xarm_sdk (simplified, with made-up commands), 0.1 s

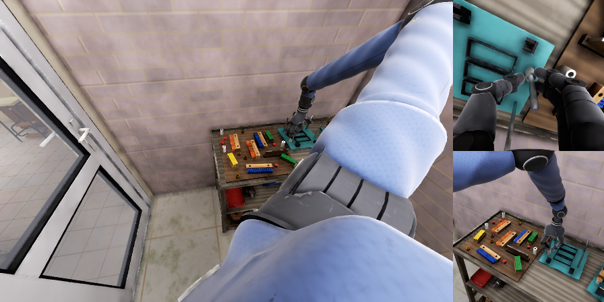R 351 -981 73, -1 3 -100, 28 96 3, 16, tips 0 -19 176, 15 20 177, -15 19 177. Base. Head -46 44. Camera 110 -71 734, 49 -51 -71, -72 -69 0
arm.set_servo_cartesian([351.1, -981.4, 73.3, 178.5, -0.8, 163.5])
arm.set_gripper_position(87)
arm.move_thumb(0.0, -18.5, 176.3)
arm.move_index(15.2, 19.7, 177.4)
arm.move_middle(-15.2, 19.4, 177.4)
base.move(0.0, 0.0, 0.0)
head.move(-46.0, 44.5)

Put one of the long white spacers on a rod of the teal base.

arm.set_servo_cartesian([351.5, -980.8, 125.1, 179.1, -0.7, 163.5])
arm.set_gripper_position(224)
arm.move_thumb(0.0, -32.5, 176.3)
arm.move_index(15.2, 31.7, 177.5)
arm.move_middle(-15.2, 30.9, 177.4)
base.move(0.1, 0.1, 0.0)
